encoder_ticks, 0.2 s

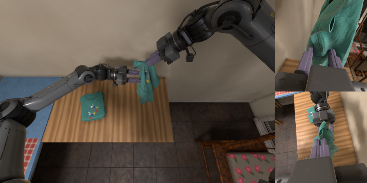R joints 97 39 -77 96 -70 26 68, 521 -50 561, 0 65 -76, 100 0 0, 3. L joints 65 40 -82 89 -22 35 57, 538 -10 413, 0 -98 -21, -100 0 1, 38. Torso joints 756. Base. Head 0 66. Camera 220 0 926, 41 0 -91, 0 -100 0
3149,2488,1172,3135,1256,2348,2818,3,2790,2506,1117,3063,1801,2448,2697,38,756,0,0,2048,2048,2798

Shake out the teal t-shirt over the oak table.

3149,2488,1172,3136,1256,2348,2819,0,2789,2502,1118,3062,1801,2445,2697,29,756,0,0,2048,2047,2798
